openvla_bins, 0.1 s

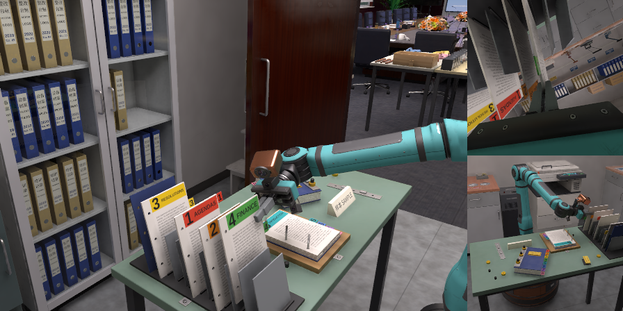R 54 147 983, -54 54 -65, 77 0 -64, 4. Base. Camera 695, 0 -93 -38

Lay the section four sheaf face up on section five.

137 114 138 128 128 128 0 128 128 128
